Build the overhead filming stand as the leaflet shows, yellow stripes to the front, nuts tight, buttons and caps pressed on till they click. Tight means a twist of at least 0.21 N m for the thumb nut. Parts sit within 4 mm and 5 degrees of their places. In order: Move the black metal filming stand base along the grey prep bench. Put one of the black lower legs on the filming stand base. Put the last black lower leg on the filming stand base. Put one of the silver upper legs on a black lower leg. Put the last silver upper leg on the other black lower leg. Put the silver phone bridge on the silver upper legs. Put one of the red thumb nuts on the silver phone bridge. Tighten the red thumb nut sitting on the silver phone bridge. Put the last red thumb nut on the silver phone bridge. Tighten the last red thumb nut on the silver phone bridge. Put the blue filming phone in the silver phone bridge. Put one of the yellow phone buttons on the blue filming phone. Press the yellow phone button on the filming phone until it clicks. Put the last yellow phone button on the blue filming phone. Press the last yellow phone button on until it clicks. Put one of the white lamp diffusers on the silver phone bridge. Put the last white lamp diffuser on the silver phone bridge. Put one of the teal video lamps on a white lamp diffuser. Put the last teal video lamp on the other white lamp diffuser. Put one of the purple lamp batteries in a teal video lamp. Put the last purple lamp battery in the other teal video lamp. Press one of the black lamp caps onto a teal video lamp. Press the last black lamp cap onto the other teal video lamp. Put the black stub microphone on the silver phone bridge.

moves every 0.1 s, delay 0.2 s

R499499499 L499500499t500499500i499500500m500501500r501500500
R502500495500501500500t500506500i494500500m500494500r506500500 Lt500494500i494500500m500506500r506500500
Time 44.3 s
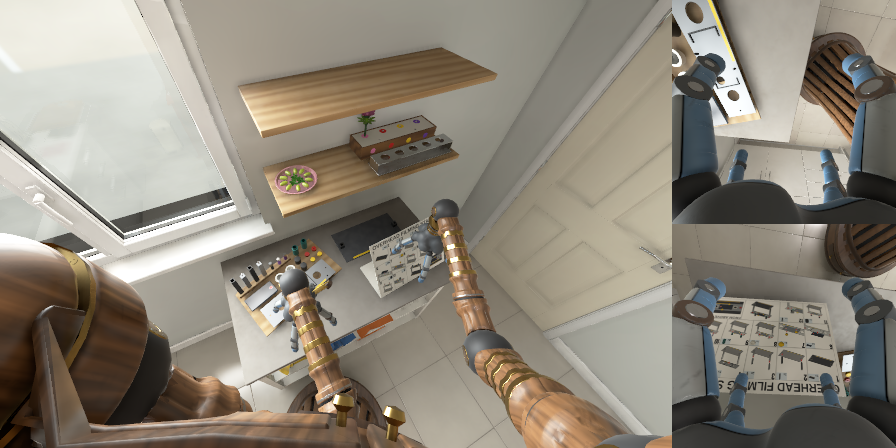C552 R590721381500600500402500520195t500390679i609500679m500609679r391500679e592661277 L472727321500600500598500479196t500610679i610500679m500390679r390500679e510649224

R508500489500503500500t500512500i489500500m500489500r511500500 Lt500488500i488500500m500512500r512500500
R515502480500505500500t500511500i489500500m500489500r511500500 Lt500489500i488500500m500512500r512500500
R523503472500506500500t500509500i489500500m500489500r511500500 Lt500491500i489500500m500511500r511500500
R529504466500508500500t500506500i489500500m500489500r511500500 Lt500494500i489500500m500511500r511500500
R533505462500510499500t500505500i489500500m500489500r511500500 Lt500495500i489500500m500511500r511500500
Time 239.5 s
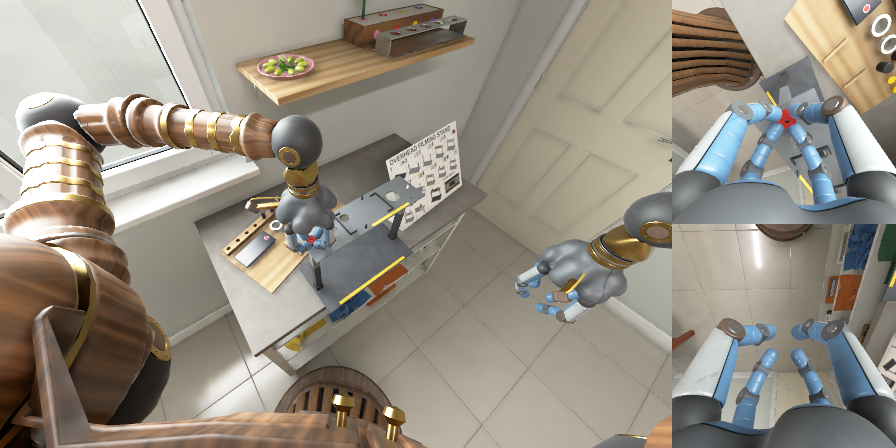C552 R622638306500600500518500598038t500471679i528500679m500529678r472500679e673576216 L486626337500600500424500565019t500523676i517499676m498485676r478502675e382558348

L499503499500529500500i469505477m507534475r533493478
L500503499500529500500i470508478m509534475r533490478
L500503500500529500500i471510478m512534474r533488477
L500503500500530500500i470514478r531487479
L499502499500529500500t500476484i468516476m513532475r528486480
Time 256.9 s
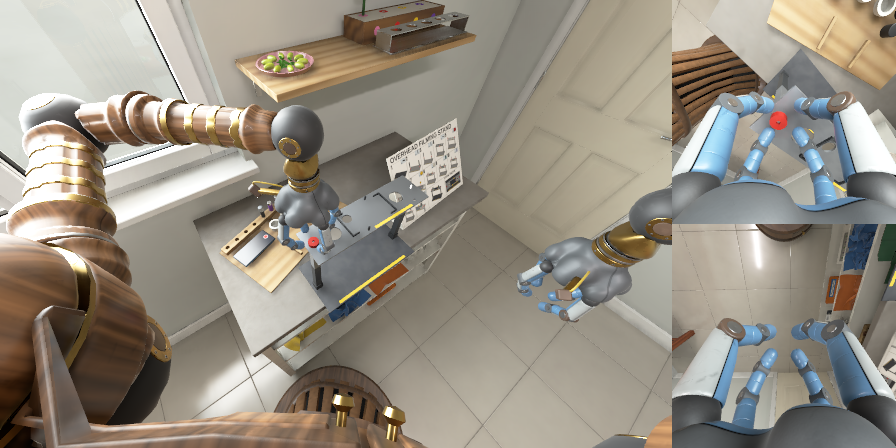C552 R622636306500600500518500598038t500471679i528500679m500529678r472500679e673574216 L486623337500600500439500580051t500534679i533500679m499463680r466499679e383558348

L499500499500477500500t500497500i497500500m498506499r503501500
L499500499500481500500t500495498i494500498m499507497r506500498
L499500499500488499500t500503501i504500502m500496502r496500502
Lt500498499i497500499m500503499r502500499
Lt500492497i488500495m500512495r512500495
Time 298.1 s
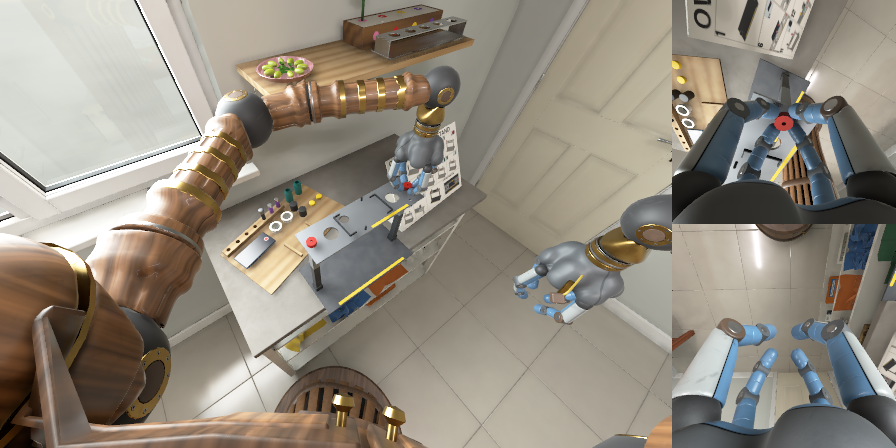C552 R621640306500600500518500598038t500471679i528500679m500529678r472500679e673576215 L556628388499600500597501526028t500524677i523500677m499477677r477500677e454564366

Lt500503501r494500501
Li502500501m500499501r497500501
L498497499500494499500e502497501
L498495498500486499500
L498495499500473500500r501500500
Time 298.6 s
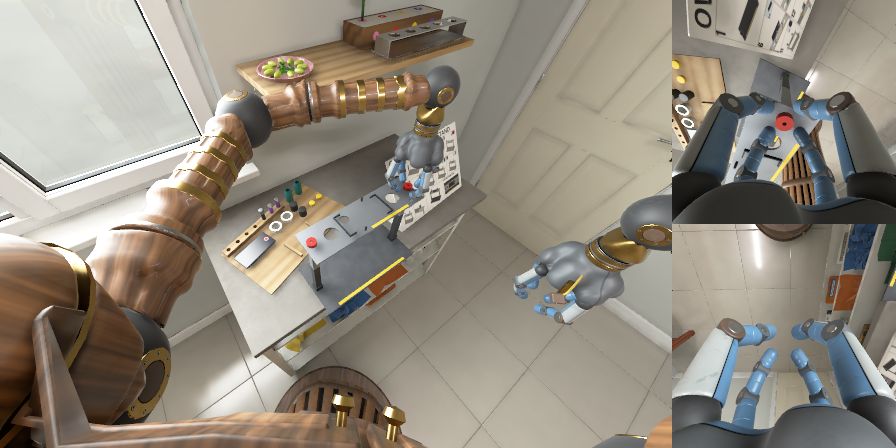C552 R621640306500600500518500598038t500471679i528500679m500529678r472500679e673576215 L556628388500600500595500530046t500532678i532500678m500467679r465500679e454563366

L499498499500461500500r502500500e504501500
L499499499500455500500
L498499499500453500500e503500500
L498499499500453500500
L499499499500454500500e504500500
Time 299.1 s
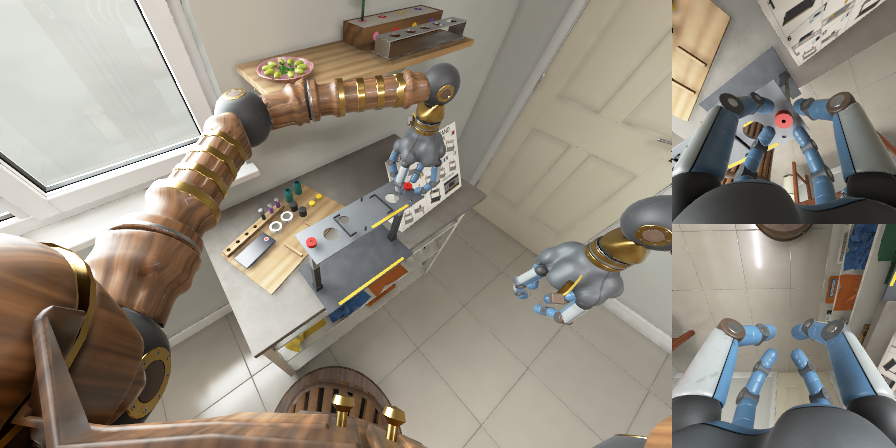C552 R621640306500600500518500598038t500471679i528500679m500529678r472500679e673576215 L556627388500600500560500580046t500532678i533500679m500467679r467500679e454563366

L499500499500454500500
L499499499500454500500e504500500
L499499499500454500500
L498499499500453500500
L498499498500453500500e503501500
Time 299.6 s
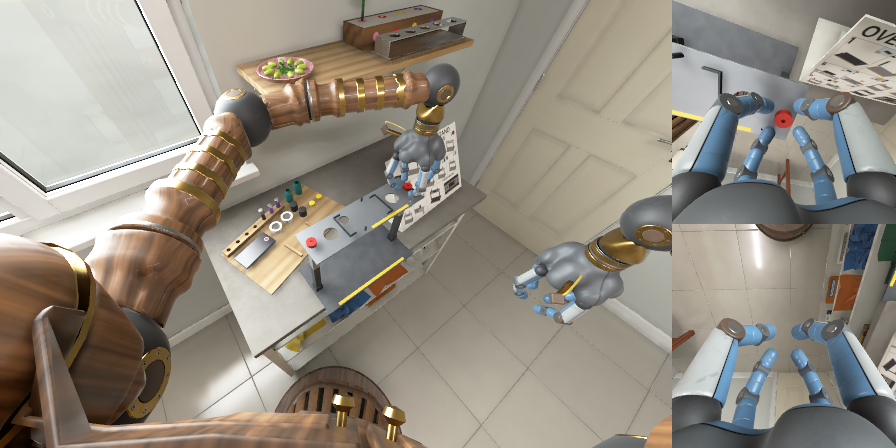C552 R621640306500600500518500598038t500471679i528500679m500529678r472500679e673576215 L556627388500600500468500595046t500532678i533500679m500467679r467500679e454563366

L498499499500454500500
L499499499500454500500e504499500
L499499499500454500500
L499499499500454500500
L498500499500454500500t500499500i499500500m500501500r501500500e504501500
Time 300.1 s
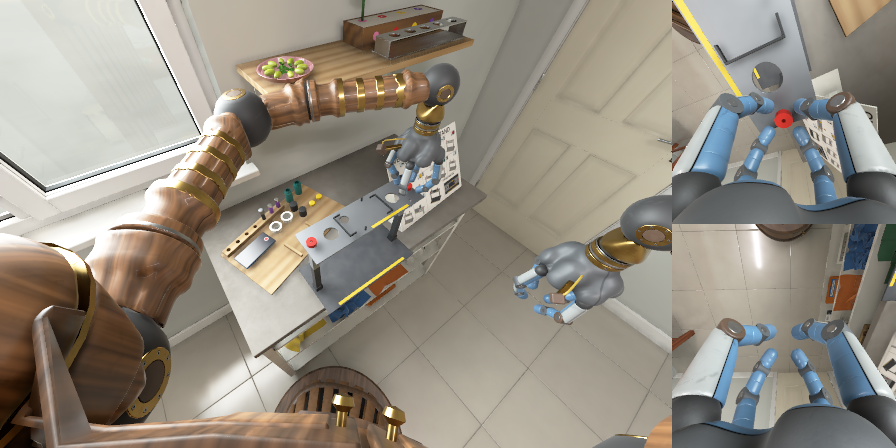C552 R621640306500600500518500598038t500471679i528500679m500529678r472500679e673576215 L556627388500600500409500543046t500532678i533500679m500467679r467500679e454563366

L498499499500454500500i498500499m500503499r502500499
L498498499500453500500t500493497i489500495m500512495r511500495
L498499499500453500500t500500501i499500500m500501500r501500500e504500500
L499500499500454500500t500494498i491500497m500509497r509500497
L499499499500454499500t500502502i503500503m500496503r497500503
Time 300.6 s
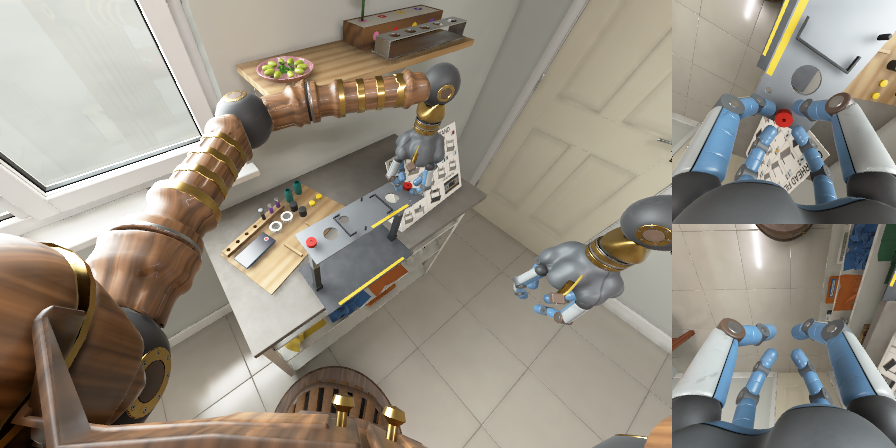C552 R621640306500600500518500598038t500471679i528500679m500529678r472500679e673576215 L556627388500600500414500449035t500528677i526500676m500474676r473500676e454564366

L499499499500454499500t500496498i496500498m500505498r504500498e503502500
L498499499500454500500t500503501i505500502m500495502r496500502
L498499499500454500500t500502501i504500502r497500502e504499500
L498500499500453500500
L498499499500453500500
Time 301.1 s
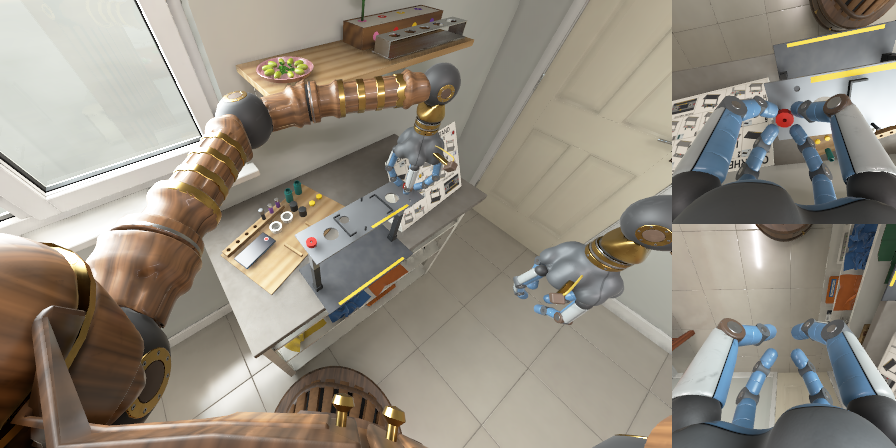C552 R621640306500600500518500598038t500471679i528500679m500529678r472500679e673576215 L556627388500600500476500403035t500528678i527500677m500473677r473500677e454564366

L499499499500454500500e503501500
L499499499501454500500
L499499499501454500500
L498499498500454499500e503503500
L498499499500454499500
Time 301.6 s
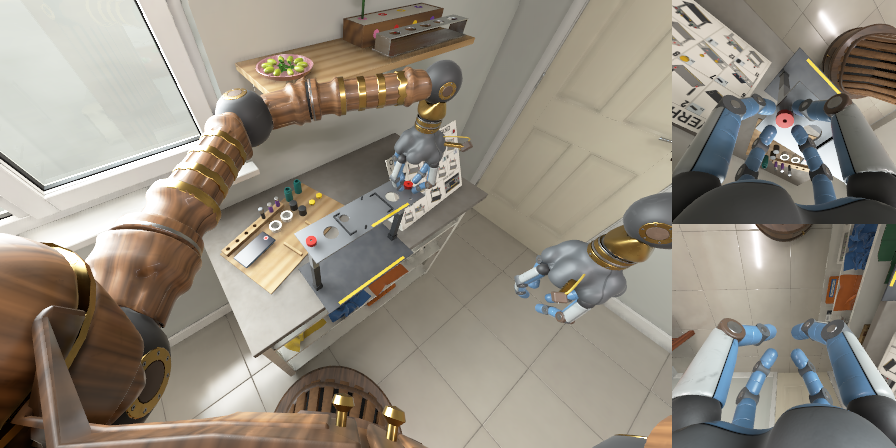C552 R621639306500600500518500598038t500471679i528500679m500529678r472500679e673575215 L556626388499600500561501420040t500530679i530500679m500470678r470500679e454563366

L498499499500454500500t500499500i499500500r502500500e504500500
L499501499500463500500t500495500i495500500m500506501r506500500
L499499499500476500500m500509501
L499499499500487500500t500495500i494500500m500505500r506500500
Lt500495500i494500500m500506499r505500500
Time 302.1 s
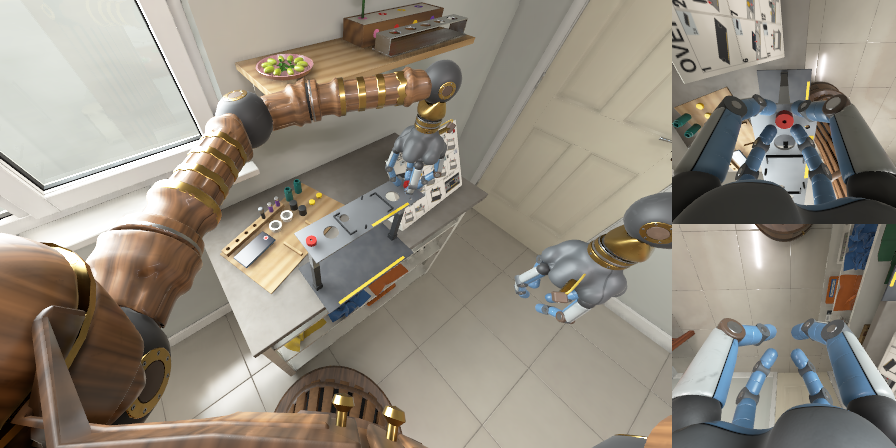C552 R621638306500600500518500598038t500471679i528500679m500529678r472500679e673575215 L556626388500600500599500486035t500527679i528500679m500472679r473500679e454564366

Lt500499500i498500499r502500499
L498499499t500495497i491500495m500512495r510500495
Lt500494496i490500494m500513493r512500493
L499500499500505499500t500493495
L499502499500512499500t500491495i487500493m499515492r515499492
L498502499501524500500t500489494i485500491m499517490r517499490
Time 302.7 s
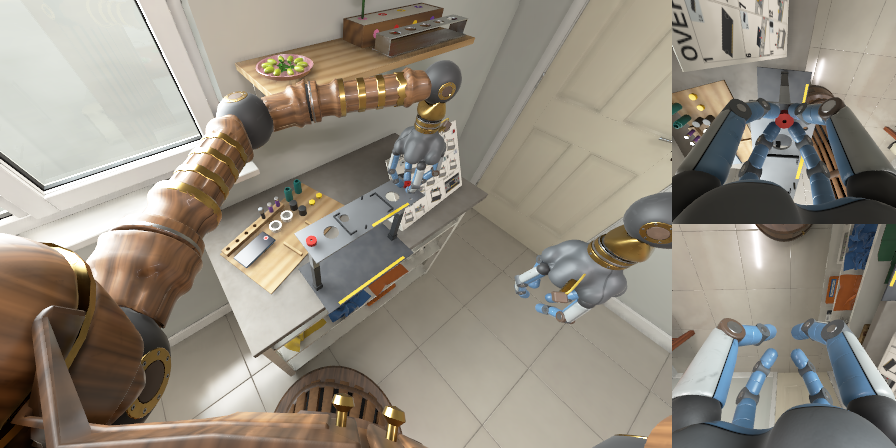C552 R621638306500600500518500598038t500471679i528500679m500529678r472500679e673575215 L556626388499600500600501494024t500522678i521500678m500479679r478501679e454565366

L499501499501537500500t500486492i481500488m499522487r522499487e504498500
L499501499500545500500t500482490i475500485m499527483r527499483
L499501499500547500500t500480488i472500482m499531480r531499480
L499501499500547500500t500479487i471500481m498532478r531499479e504499500
L498501499500547500500t500480488i472499482m498531479r530500480
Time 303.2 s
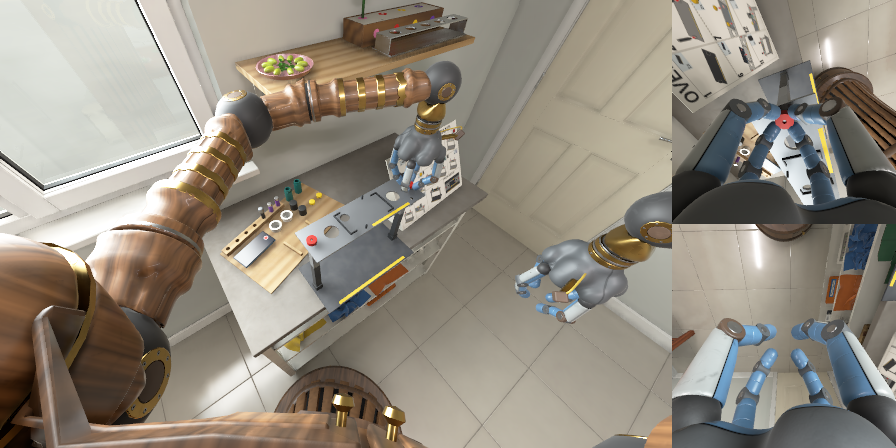C552 R621638306500600500518500598038t500471679i528500679m500529678r472500679e673575216 L556626388500600500577500437021t500521677i520501677m501480678r480500677e454565366

L498500499500547500500m497531479
L498500499500546500500e504500500
L499500499500546500500m496531479r529502481
L499500499500546500500e504498500
L498500499500547500500
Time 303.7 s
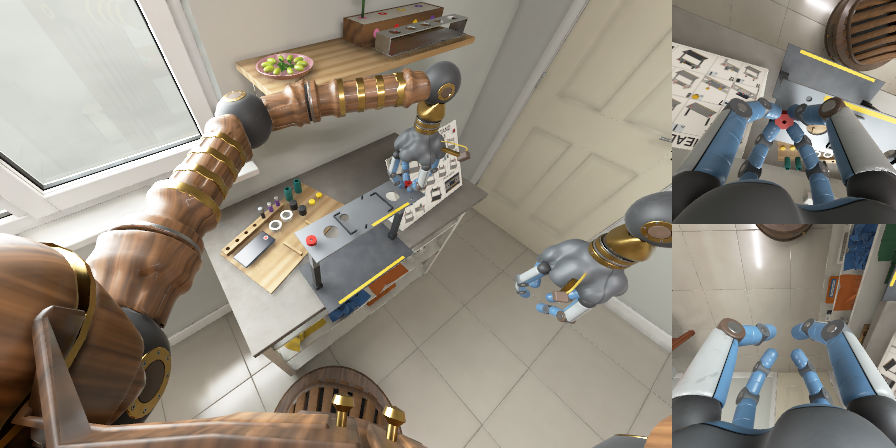C552 R621638306500600500518500598038t500471679i528500679m500529678r472500679e673575216 L556626388500600500509500400020t500521677i520502677m502481677r480499677e454564366

L498500499500547500500e504500500
L499500499500546500500i472497482m495531479r529503481
L499501499500546500500e505499500
L498500499500546500500
L498500499500546500500
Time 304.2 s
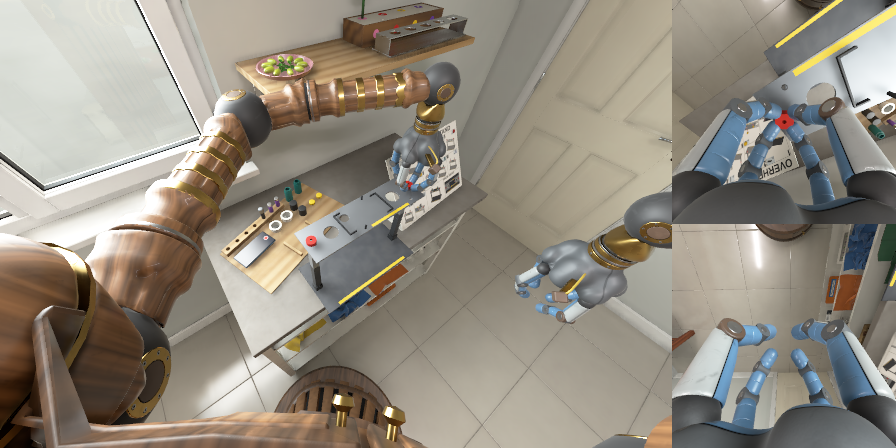C552 R621638306500600500518500598038t500471679i528500679m500529678r472500679e673575216 L556627388500600500428500430020t500521677i520502676m502481677r480500677e454564366

L498501499500546500500e504500500
L498501499500546500500
L498500499501546500500
L498500499501547500500e503500500
L498501499500547500500i472496483r529503481
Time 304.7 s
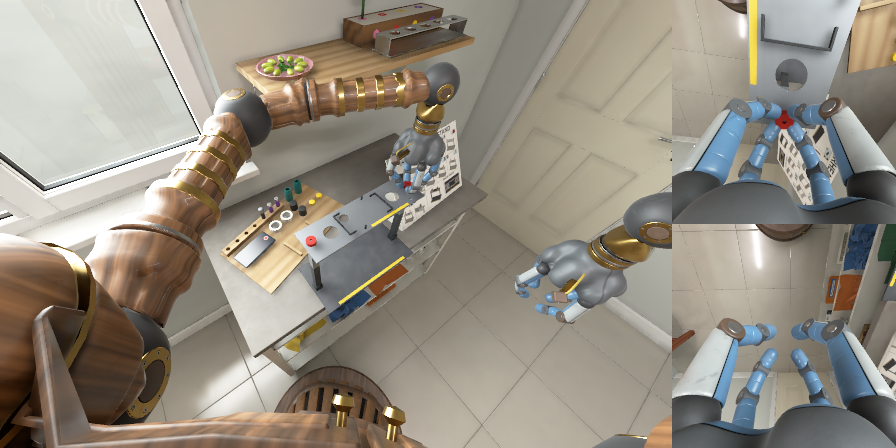C552 R621638306500600500518500598038t500471679i528500679m500529678r472500679e673575216 L556627388500600499401500511020t500521677i520501676m501481677r480500677e453564366

L499501499500546500500e504499500
L499501499500546500500
L498501500501546500500
L498501500501546500500e503500501
L498501499500546500500
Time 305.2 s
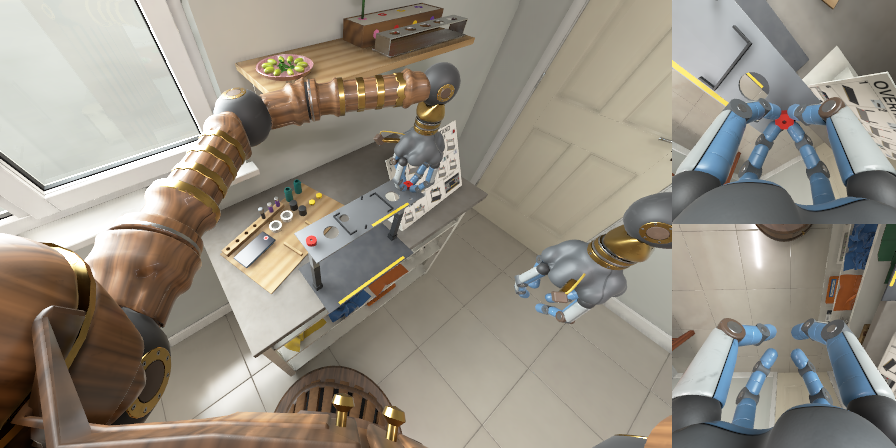C552 R621638306500600500518500598038t500471679i528500679m500529678r472500679e673575216 L556627388500600499453501588020t500521677i520501677m501481677r480500677e454564366

L499501499500546500500e504500500
L499501500500546500500i474497483m496531479r529503481
L499501500500547500500e503501500
L498501499500547500500
L498501499501546500500t500484491i478498487m496525484r523503486e502501500
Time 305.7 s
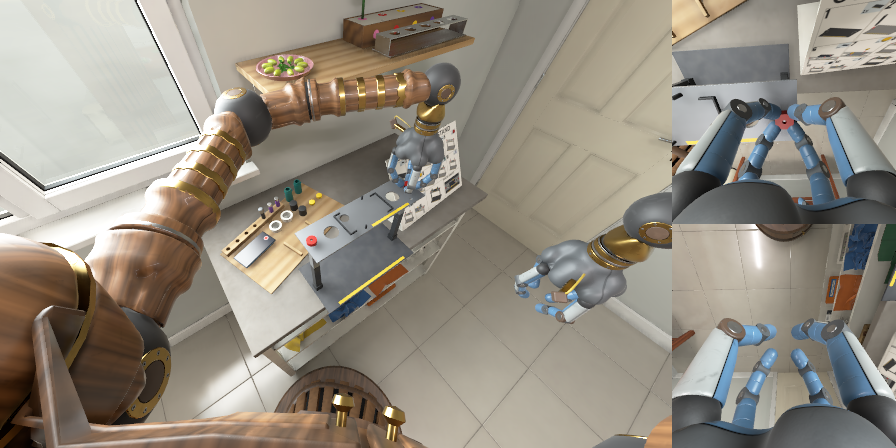C552 R621639306500600500518500598038t500471679i528500679m500529678r472500679e673575216 L556627388500600500530501595020t500521677i520500677m501481677r480501677e454563366

L499501499500546499500t500494497i491499496m499510495r509501496
L499501500500545500500t500501500i501500500m501500500r500499500e502501500
L498501500500532500500t500501500m500499500r499500500
L499501499500514500500t500501500i502500500m500499500
Lt500502499m500499499r499500499
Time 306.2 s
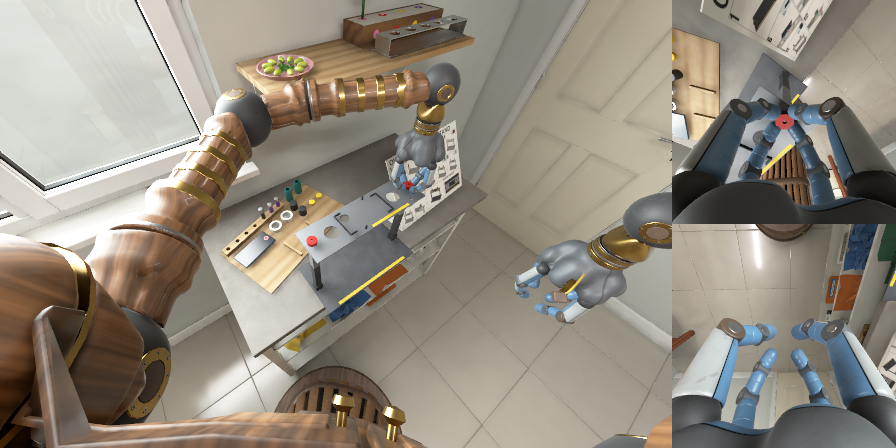C552 R621639306500600500518500598038t500471679i528500679m500529678r472500679e673575216 L556627388500600500593500538023t500522677i521500677m501480678r478501678e454563366

Lt500505500i505500500m500494500r494500500
Lt500510501i510500501m499488501r490500501
Lt500507501m499487501r488499501
Lt500504501m499488501r489499501
Li504500501m499491501r491499501
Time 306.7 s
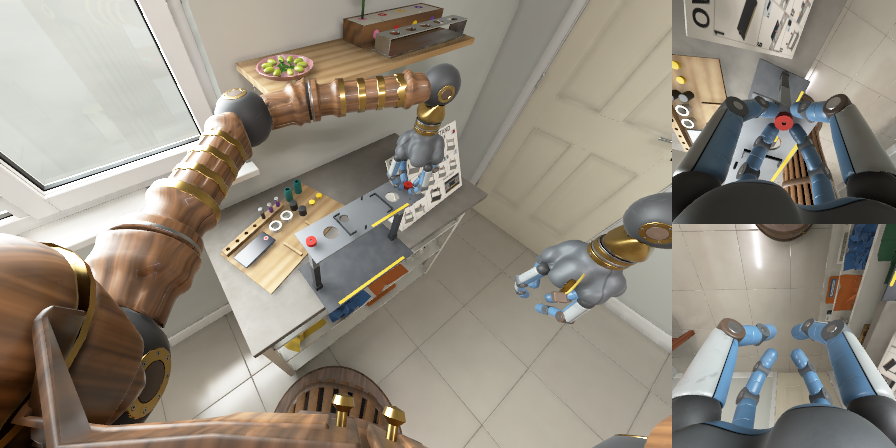C552 R621639306500600500518500598038t500471679i528500679m500529678r472500679e673575215 L556627388500600500597501526034t500528677i526500677m501474677r474501677e454563366

L498499500500498500500i504500502r494500502
L498497500500492500500m500496502
L498495499500482499500m500501501e503498500
L499496499501468499500i501500500m500505500r502500500e502497500
L499497499501458500500i499500500r505500500e504500500
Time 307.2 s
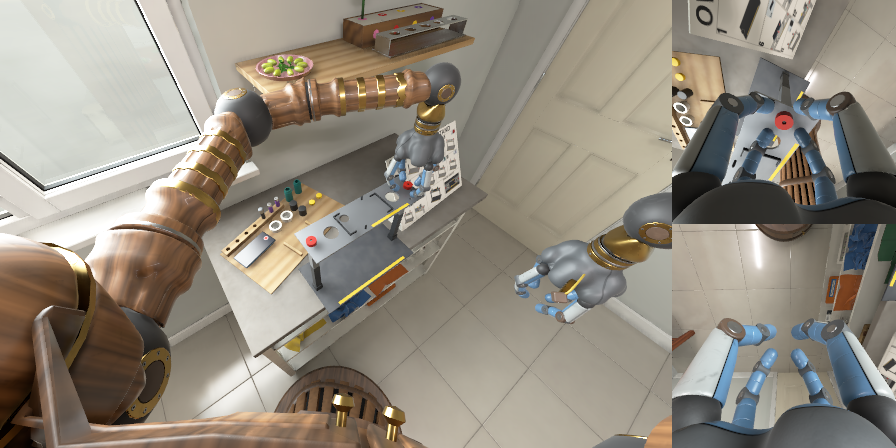C552 R621639306500600500518500598038t500471679i528500679m500529678r472500679e673575215 L556627388499600500595501531051t500532678i533500679m500462679r462500679e454563366

L499499498500454500500e504501499
L498500499500454500500
L498499500500454500500e504502500
L499498499500453500500e503500500
L498500498500453500500
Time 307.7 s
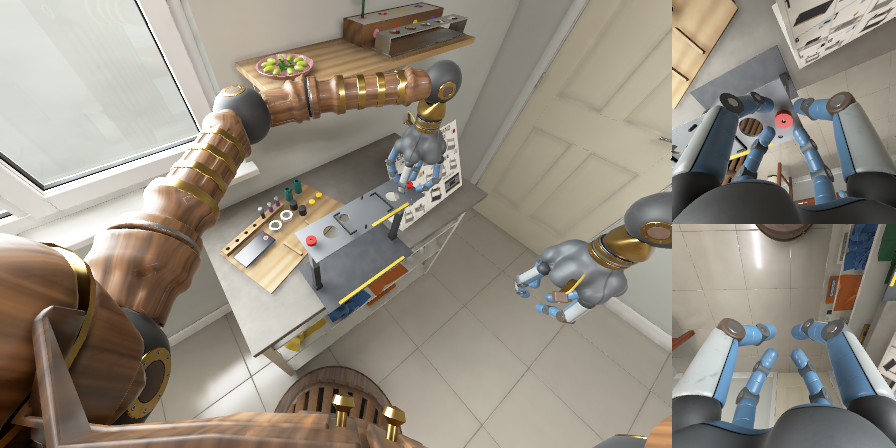C552 R621638306500600500518500598038t500471679i528500679m500529678r472500679e673575215 L556625388500600500540500592047t500533679i533500679m500466679r466500679e454562366

Re501501502 L498500498500454500500e503501500
L499499499500454500500
L499498500500454500500e504501500
L499499499500454499500e504498500
L498500499500453500500
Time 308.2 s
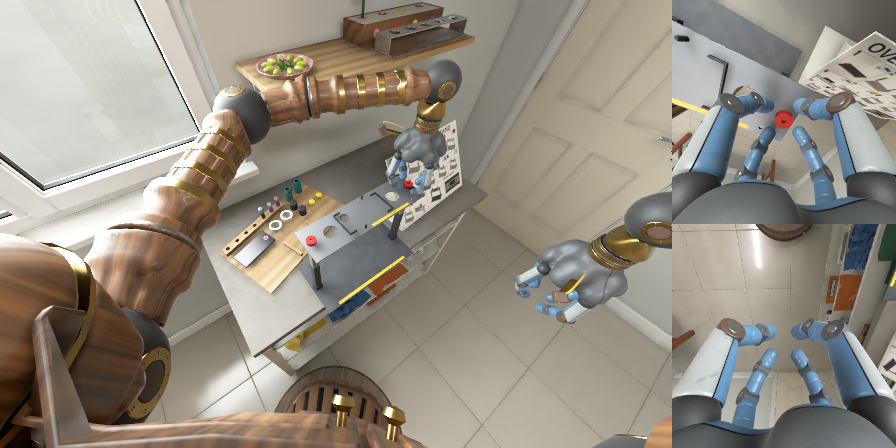C552 R621638306500600500519500598038t500471679i528500679m500529678r472500679e673574215 L556625388500600500462500593047t500533679i533500679m500467679r467500679e454562366

L498500499500453500500
L499499499500454500500e504501499
L499499499500454500500
L499498499500454500500t500497500i496500499m500503500r504500499e502501500
L498499499500454499500t500498499i494500497m500504498r506500497
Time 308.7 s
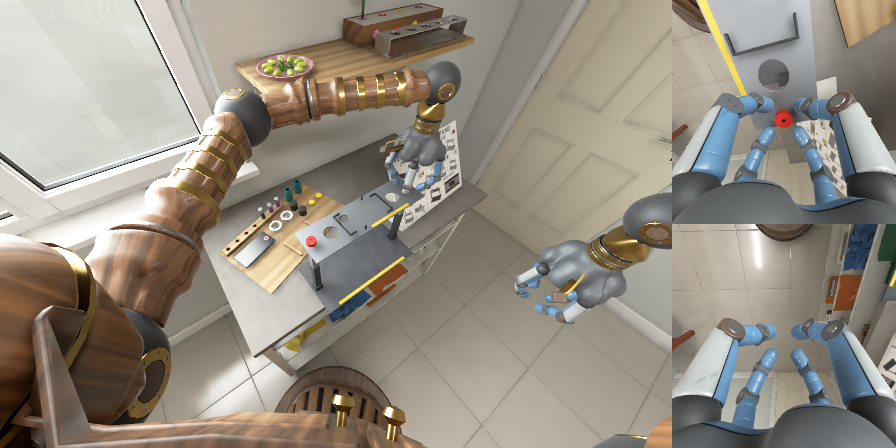C552 R621639306500600500518500598038t500471679i528500679m500529678r472500679e673575215 L556626388500600500402500521047t500533679i533500679m500467679r467500679e454563366

L498499499500453500500t500500501i498500499m500501500r502500499e502500500
L498500499500453500500t500499499i497500499m500503499r503500499
L499499499500454500500t500492497i489500496m500511496r511500496e503500500
L498499499500454500500t500499500i500500501m500500501r500500501
L498498499500454500500t500498499i498500499m500503499r502500499e503501501
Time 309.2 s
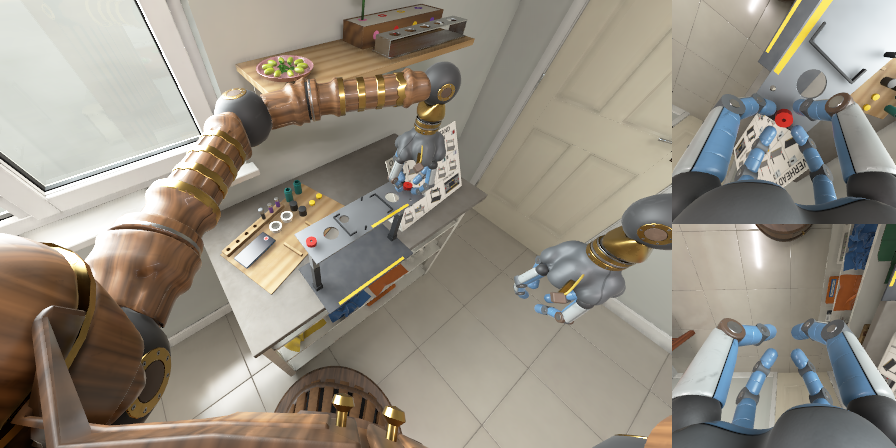C552 R621639306500600500518500598038t500471679i528500679m500529678r472500679e673575215 L556627388500600500423500437041t500530678i529500678m500470678r471500678e454564366

L499499499500454500500t500504502i506500503m500495503r494500503
L499499499500454500500e503501500
L499499499500453499500
L498499499501453499500e501501501
L498500499500454500500
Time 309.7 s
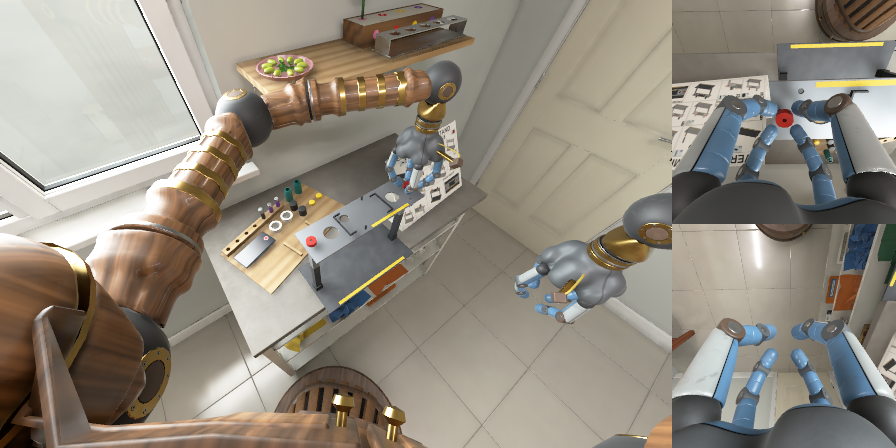C552 R621639306500600500518500598038t500471679i528500679m500529678r472500679e673575215 L556626388500600500500500400039t500530678i529500679m500471679r471500678e454564366

L498499499500454500500e504500501
L499499499500454500500
L499499499500454500500e503500500
L498500498500453500500
L498499499501455500500e502500500
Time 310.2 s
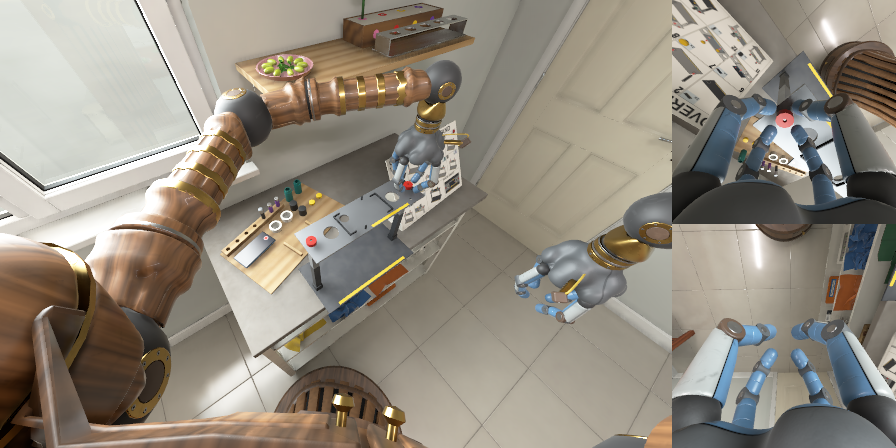C552 R621639306500600500518500598038t500471679i528500679m500529678r472500679e673575215 L556626388500600500577500437040t500530679i529500679m500470679r471500679e454563366

L498499499501467500500
L499499499500480500500
L499500499500490499500
hold
L498499499500500500500
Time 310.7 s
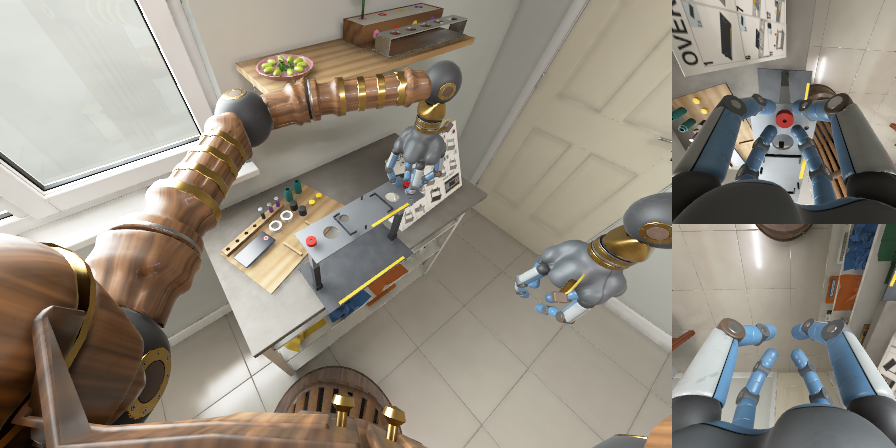C552 R621639306500600500518500598038t500471679i528500679m500529678r472500679e673575215 L556626388499600500600501492040t500530679i529500679m500470679r471500679e454564366

Lt500498500i497500500m500503500r503500500
Lt500492500i492500500m500505500r508500500
Lt500490500i495500500m500506500r505500500
Lt500495500i494500500m500506500r505500500
Lt500496500i495500500m500506500r505500500
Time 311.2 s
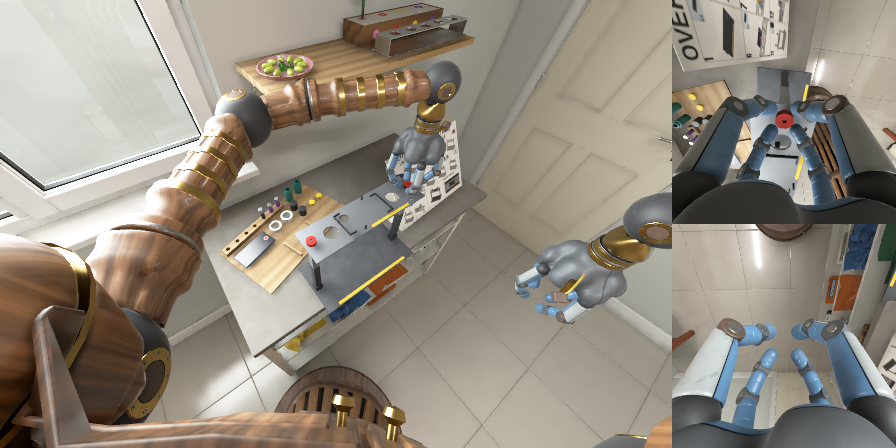C552 R621639306500600500518500598038t500471679i528500679m500529678r472500679e673575215 L556626388500600500600500494032t500525679i525500679m500473679r475500679e454564366

Lt500496498i493500497m500506497r507500497
Lt500489494i485500491m500515491r516500491
Lt500487492i482500488m500518488r519500488
Lt500490494i486500491m500515491r515500491
Li486500492
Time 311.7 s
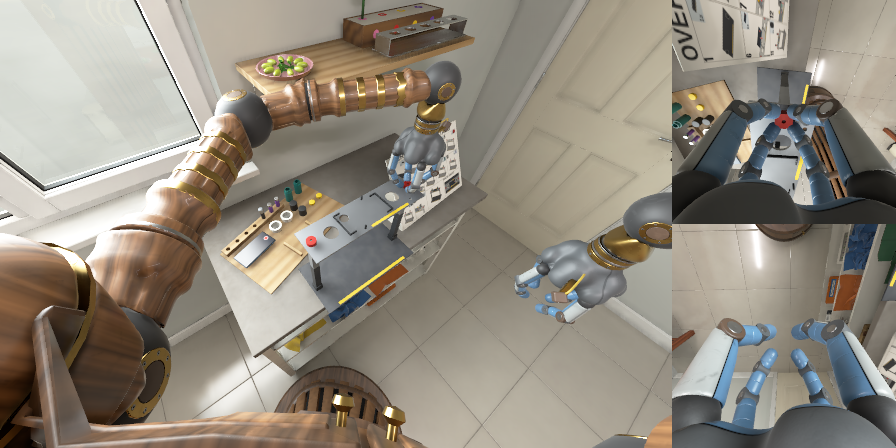C552 R621639306500600500518500598038t500471679i528500679m500529678r472500679e673575215 L556626388500600500600500494021t500520678i520500678m500479678r479500678e454564366

Lt500489494i485500491m500516491r516500490
Lt500488494i483500491m500518490r518500490
hold
Lt500488493i483500490r519500489
hold
Lr518500490
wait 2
L499500499
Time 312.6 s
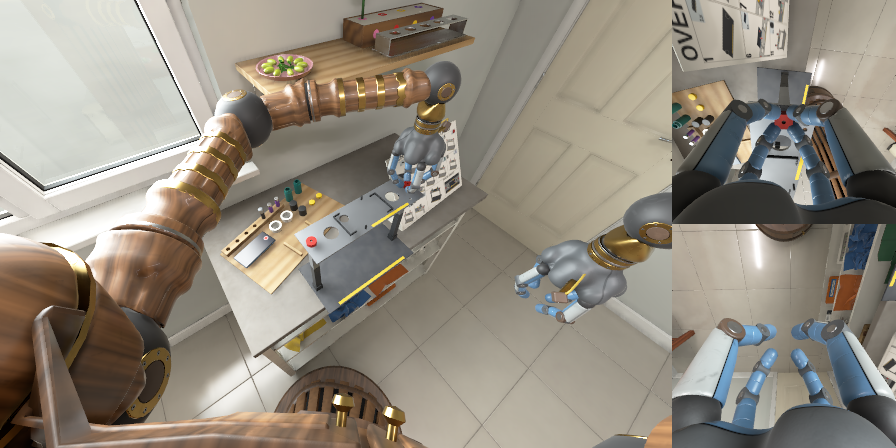C552 R621639306500600500518500598038t500471679i528500679m500529678r472500679e673575215 L556626388500600500600500494021t500519677i520500677m499479678r479500678e454564366

L499503499
L499506499500504500500
L498506499500510500500t500487493i482501490m501520489r521500488
L498505499500518500500t500485491i479502487m501523486r524500485
L498505499500526500500t500482490i475502485m502526484r527499483
L498504499500531500500t500481489i474502484m502528483r529499482
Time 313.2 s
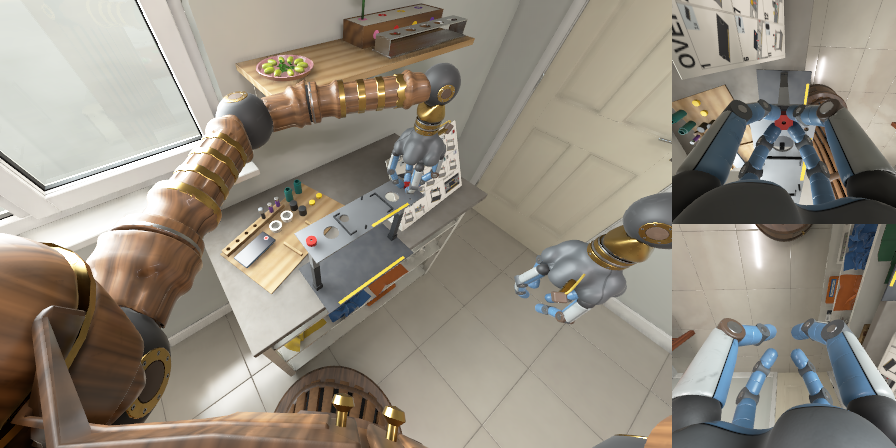C552 R621639306500600500518500598038t500471679i528500679m500529678r472500679e673575216 L556627389500600500599500484020t500519677i519499677m499479677r479500677e454565367

L498504499500532500500i474502483m502528482
L498504499500532500500t500481488
L498504499500532500500i474502484
L498504499500532500500
L498504499500532500500
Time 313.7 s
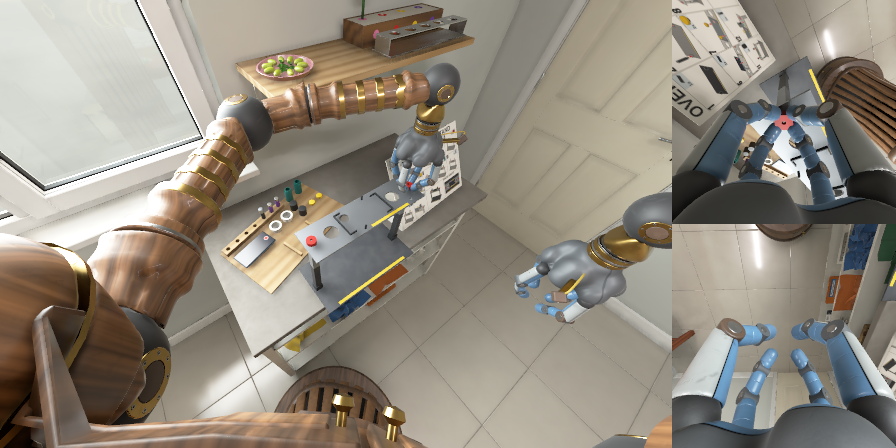C552 R621639306500600500518500598038t500471679i528500679m500529678r472500679e673575216 L556627388500600500574500433020t500519677i519499677m499480677r480501677e454566367

L498504499500532501500i474503483m503528482r529498481
L498504500500533501500
L499504499500533500500
L498504499500532500500
L498504499500532500500
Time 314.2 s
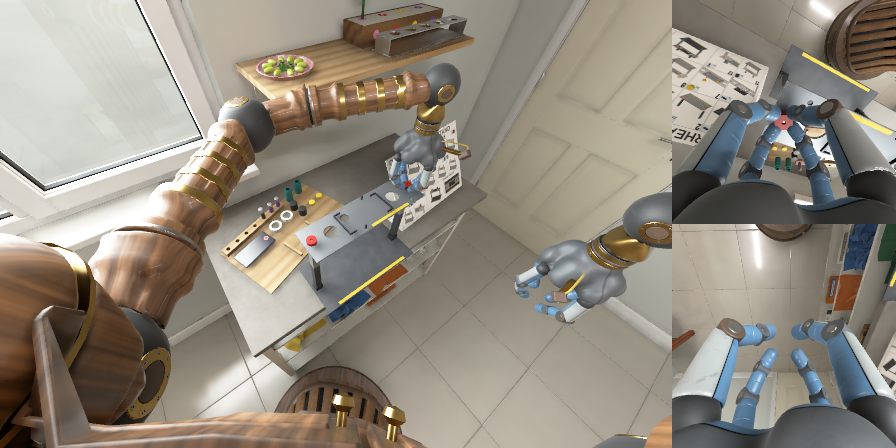C552 R621639306500600500518500598038t500471679i528500679m500529678r472500679e673575216 L556627389500600500522500403020t500519677i519500677m499479677r480500677e454567367

L498504499500532500500
L498504499500532500500
L499504500500532500500
L499504500500532500500
L498504499500532500500
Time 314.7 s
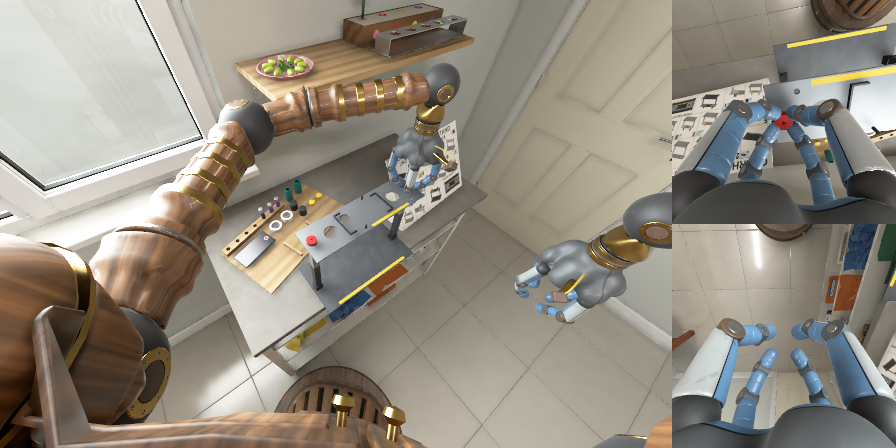C552 R621639306500600500518500598038t500471679i528500679m500529678r472500679e673575216 L556627389500600500458500409020t500519677i519500677m499480677r480500677e454568366

L498504499500531500500
L499504499500530500500
L499504499500530500500
L499504499500529500500
L499504499500529500500t500480488r530497481
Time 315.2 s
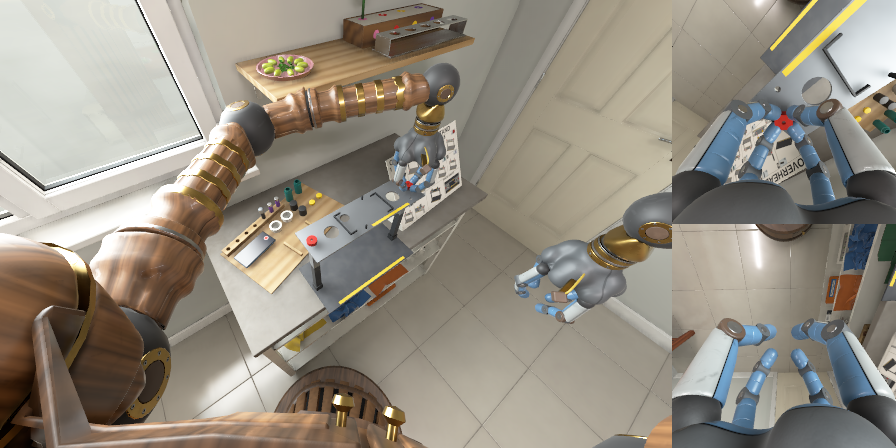C552 R621639306500600500518500598038t500471679i528500679m500529678r472500679e673575216 L556627388500600500415500447020t500519677i519500677m499480677r480500677e454569366

L499505499500529500500
L499504499500529500500
L499504499500530500500
L499504499500530500500
L499504499500529500500i474504484m503528482r529497481
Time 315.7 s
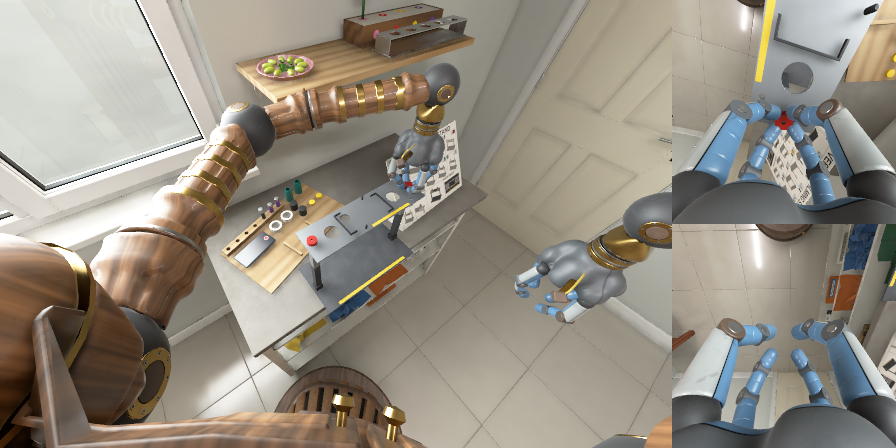C552 R621639306500600500518500598038t500471679i528500679m500529678r472500679e673575216 L556627388500600500400500493020t500519677i519500677m499480677r480500677e455570366

L499504499500529500500
L498504499500530500500
L498504499500530500500
L499504499500530500500
L499504499500530500500
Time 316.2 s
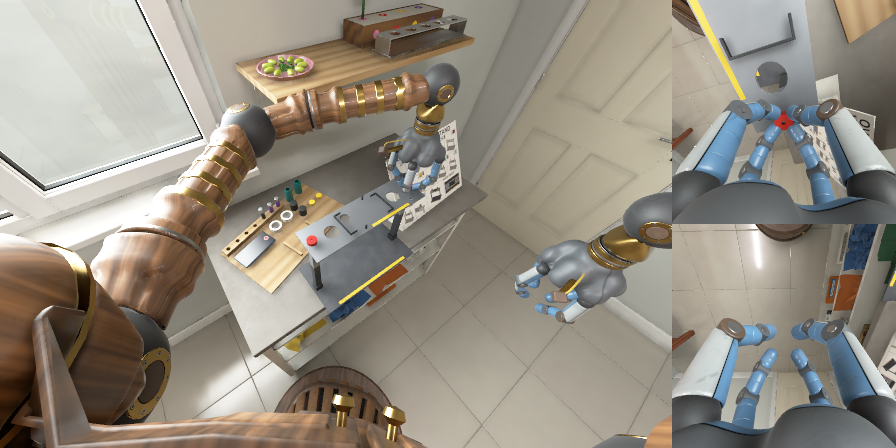C552 R621639306500600500518500598038t500471679i528500679m500529678r472500679e673575216 L556627389500600500414500551019t500519677i519499677m498480677r480501677e455570366

L499504499500530500500i474507484m506527483r529494481
L499504499500530500500
L499504499500530500500i475509484m508527483r529492481
L499504499500530500500
L498504499500528500500i475511484m510527483r529491481
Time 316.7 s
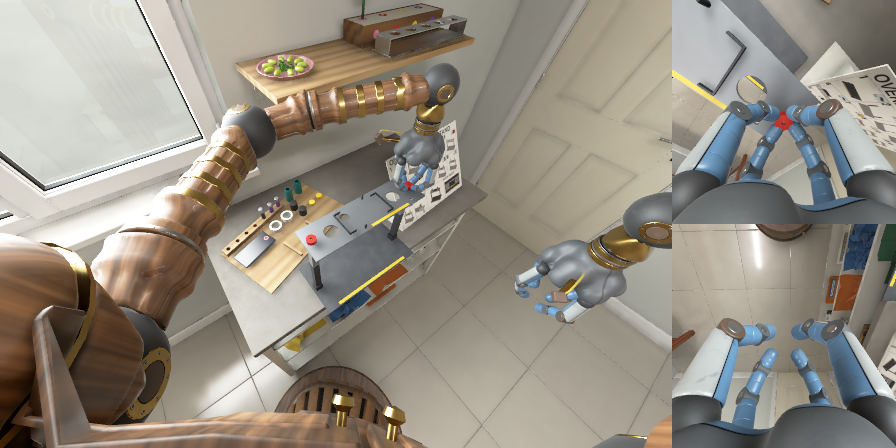C552 R621639306500600500518500598038t500471679i528500679m500529678r472500679e673575216 L556627389500600500453501588019t500518677i519497677m496480677r480503677e455571366

L498504499500521500500
L499504498501515500500i475513484r528489481
L499504498501512500500i475514484m512527483r528488482
L499499499500500500500
Li474515484m513527483r528487482
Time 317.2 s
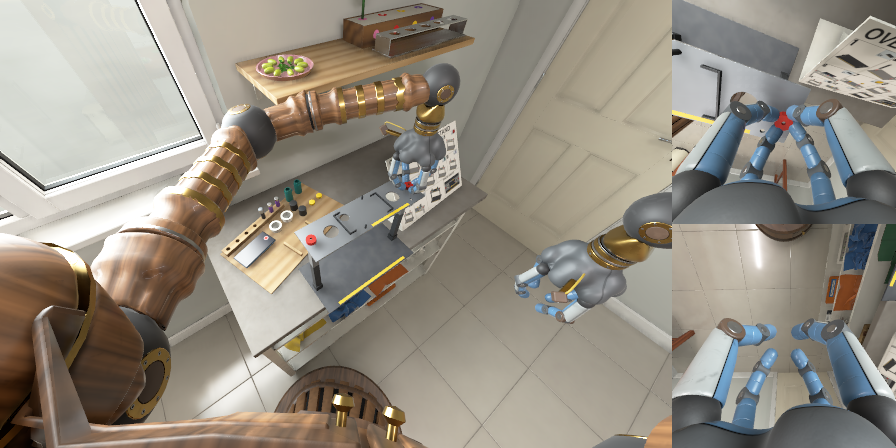C552 R621639306500600500518500598038t500471679i528500679m500529678r472500679e673575216 L556627388500600500486500599019t500519677i519496676m495480677r481503677e455571366

hold
hold
Lt499480487i473513482m512527482r527487481
hold
L498500499500498500500t499480487i474513483m513526483r526486482
L498499499500491500500
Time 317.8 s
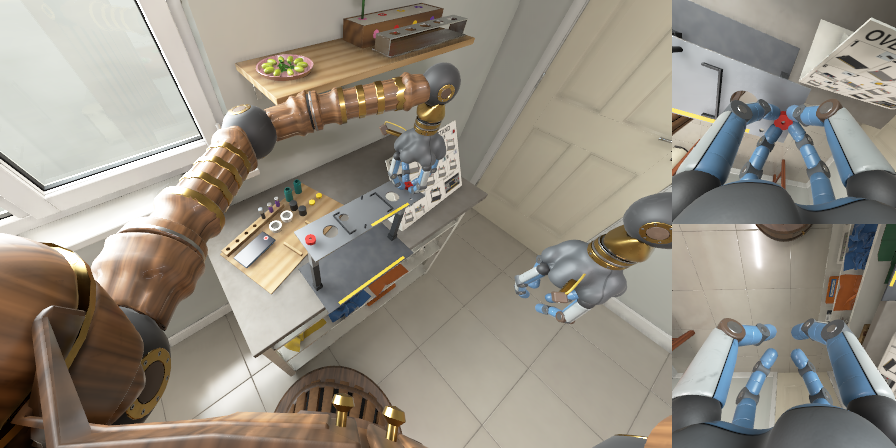C552 R621638306500600500518500598038t500471679i528500679m500529678r472500679e673575215 L556627388500600500481500598019t500519677i520499677m497480677r481502677e455571366

L499499499501487499500
L499499499501486499500t499481488i474509483m509526484r525492483
L498499499500490500500t500491495i487504493m504513494r512497494
Lt500501500i499497500m497500500r499503501
Li500497500m497499500r498503501
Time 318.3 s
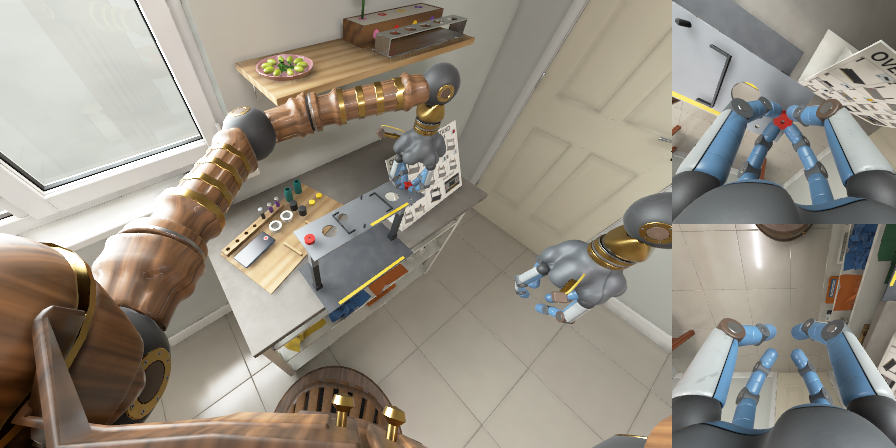C552 R621638306500600500518500598038t500471679i528500679m500529678r472500679e673575215 L556627388500600500459500591020t500519677i521503678m502480677r482496676e455572366

Lt500501500i501498500m498498500r498502500
Lt500501499i501499499m499498499r498501499
Lt500503499i502499499m499497499r497501499
Lt500508501i507499500m500492501r492501501
Li507499501r492501502
